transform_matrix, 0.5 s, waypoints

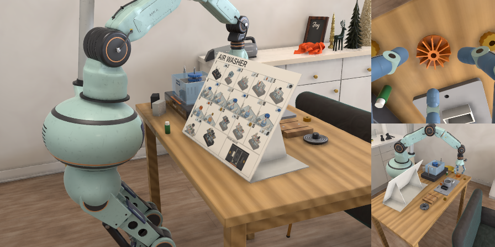R 553 255 61, 0 0 -100, 62 -78 0, 66, tips 0 -41 147, 35 20 147, -36 20 147. Base. Camera -182 -1335 496, 28 90 -34, 95 -31 -4
matrix: 0.782 0.624 0.005 0.553 0.624 -0.782 0.002 0.255 0.005 0.001 -1.000 0.061; gripper: 0.066; thumb: 0.000 -0.041 0.147; index: 0.035 0.020 0.147; middle: -0.036 0.020 0.147
base: 0.000 0.000 0.000

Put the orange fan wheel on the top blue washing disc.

matrix: 0.782 0.624 0.006 0.554 0.624 -0.782 0.003 0.255 0.007 0.002 -1.000 0.018; thumb: 0.000 -0.042 0.147; index: 0.036 0.021 0.147; middle: -0.035 0.020 0.147
